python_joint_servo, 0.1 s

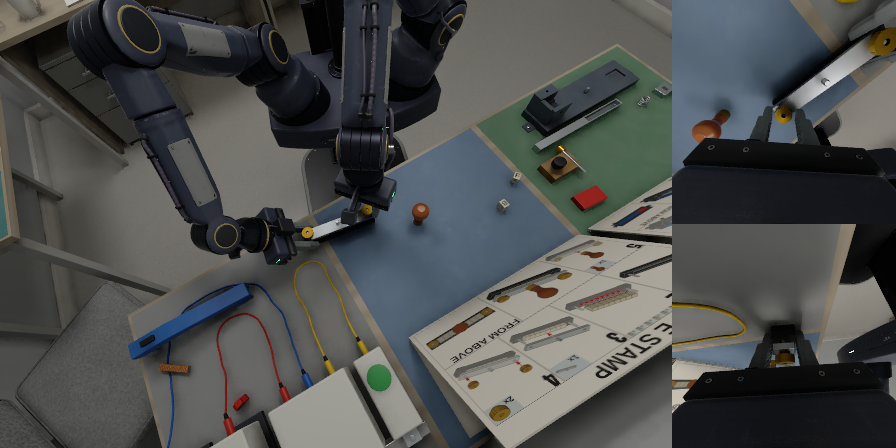R joints 14 39 0 97 21 58 54, 454 -176 20, -11 64 -76, -99 -17 0, 32. L joints -63 54 -43 93 20 55 163, 431 -39 55, 0 0 -100, -57 -82 0, 32. Torso joints 438. Camera 734 -87 705, -40 -3 -92, 18 98 -12
right.servo_j([0.248, 0.675, -0.007, 1.688, 0.365, 1.008, 0.936])
right.gripper.move(0.032)
left.servo_j([-1.093, 0.950, -0.744, 1.616, 0.351, 0.961, 2.839])
left.gripper.move(0.032)
torso.move(0.438)

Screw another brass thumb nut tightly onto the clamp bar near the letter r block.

right.servo_j([0.249, 0.675, -0.007, 1.688, 0.365, 1.009, 0.935])
right.gripper.move(0.022)
left.servo_j([-1.093, 0.950, -0.744, 1.614, 0.352, 0.963, 2.839])
left.gripper.move(0.011)
